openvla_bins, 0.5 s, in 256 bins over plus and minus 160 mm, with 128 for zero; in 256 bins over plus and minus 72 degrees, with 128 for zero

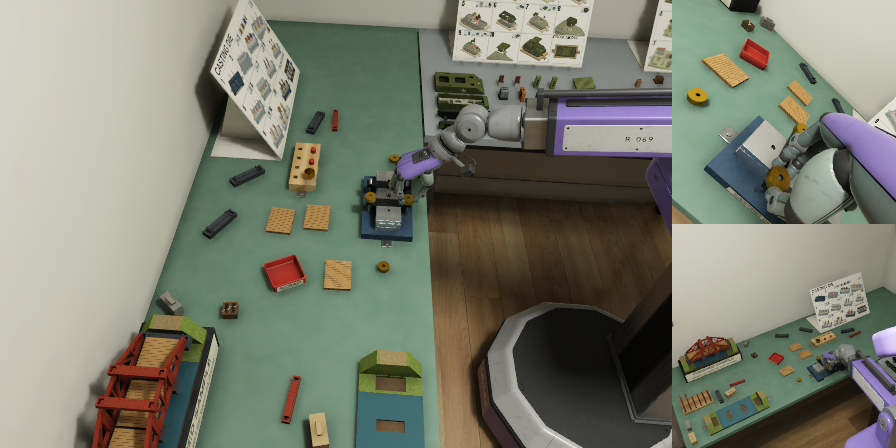R 170 -61 1257, -1 67 74, -100 2 -3, 17, tips 15 32 121, 23 65 123, 5 63 122, -8 28 67, -17 31 58. Base. Camera 975, 2 -66 -75

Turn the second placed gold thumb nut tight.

128 129 127 127 188 196 5 128 128 128 128 127 128 128 128 128 128 128 127 128 128 128 128 128 128
